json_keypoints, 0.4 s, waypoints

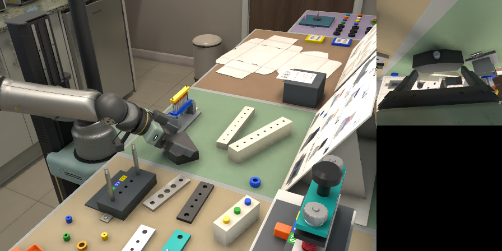R 384 -29 39, 50 57 -64, -75 66 1, 110. Camera 824 -751 623, -42 73 -54, 88 46 -6
{"arm": {"points": [324.0, -97.8, 116.2, 433.0, -71.9, 38.4, 335.9, 14.3, 39.3]}}

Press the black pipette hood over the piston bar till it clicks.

{"arm": {"points": [324.0, -97.6, 95.9, 433.0, -71.6, 18.0, 335.8, 14.4, 18.9]}}
